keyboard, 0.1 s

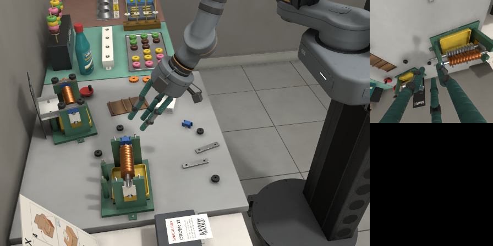R -127 664 820, -56 83 -3, 45 28 -85, 38. Base. Camera 821, 0 64 77, 100 0 0

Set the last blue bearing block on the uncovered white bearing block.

> d17 f9 w18 e4 z2
